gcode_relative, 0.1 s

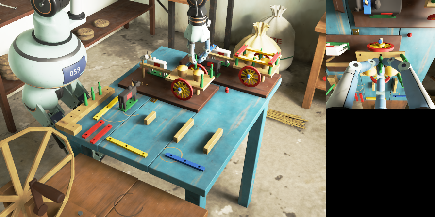R 562 113 138, 0 0 -100, 87 -50 0, 8, tips 0 -13 146, 10 6 147, -10 6 147. Base. Camera 1123 -1082 849, -41 70 -58, 86 51 -1

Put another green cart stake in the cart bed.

G91 G1 X-0.1 Y0.0 Z-3.3 A0.0 B0.0 C0.0 S0.0
